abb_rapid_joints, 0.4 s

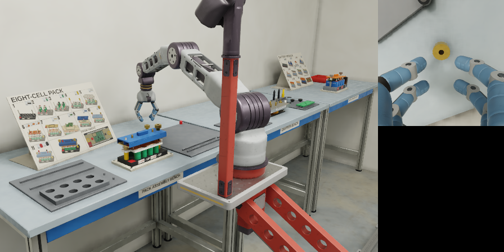R joints 17 65 47 -2 62 -76, 1014 -240 920, 8 -6 -100, 51 86 -1, 36, tips 18 -26 146, 18 26 147, -18 26 146, -18 -25 146. Torso joints 450. Base. Camera -374 989 1430, 64 -72 -29, -74 -67 1
MoveAbsJ [17.2,64.8,47.2,-1.9,62.5,-76.0], vmax, fine, tool0;
g_MoveTo 36.5;
Set_thumb [18.4,-26.1,146.4];
Set_index [18.4,26.3,146.7];
Set_middle [-18.4,25.8,146.4];
Set_ring [-18.4,-25.2,146.0];
Set_torso [450.3];
Set_base [0.0,0.0,0.0];

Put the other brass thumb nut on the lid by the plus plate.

MoveAbsJ [17.3,65.4,48.5,-1.3,60.7,-76.7], vmax, fine, tool0;
g_MoveTo 36.4;
Set_thumb [18.3,-25.6,146.1];
Set_index [18.4,26.4,146.6];
Set_middle [-18.4,25.6,146.3];
Set_ring [-18.4,-25.5,146.1];
Set_base [0.0,0.1,0.0];
